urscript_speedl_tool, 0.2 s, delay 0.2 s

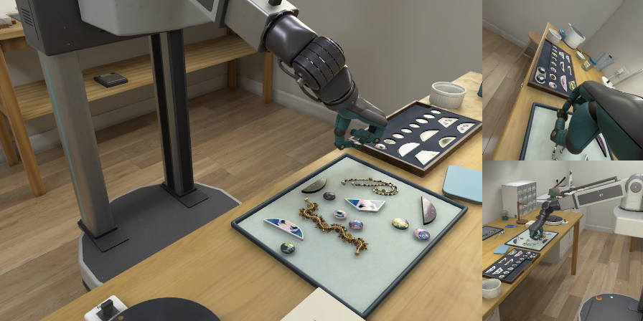R 237 426 729, 3 100 1, 94 -3 34, 1, tips 18 31 104, 18 63 105, 7 32 72, -8 29 67, -17 31 59. Base. Camera 1234, 0 53 85, 100 0 0

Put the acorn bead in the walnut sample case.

speedl(in_tool([0.093, 0.203, 0.011, -0.01, 0.03, 0.15]), a=5)
rq_move(255)
set_thumb([-0.002, -0.014, 0.001])
set_index([-0.001, 0.014, 0.007])
set_middle([0.000, 0.000, 0.006])
set_ring([-0.004, 0.004, -0.003])
set_little([-0.004, 0.000, -0.001])
set_base([0.000, 0.000, 0.00])
